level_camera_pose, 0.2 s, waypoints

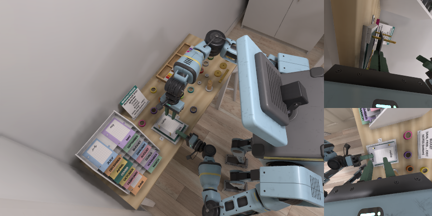R -44 1011 462, -15 97 -21, -81 0 58, 30. L -9 1184 429, -79 5 61, -6 -100 1, 2. Base. Camera 1224, -8 89 45, 100 9 0
R489753365485597479419500558030 L498796357421505561494400501002 B500500500

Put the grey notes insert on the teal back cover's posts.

L498799357421508561492400503003
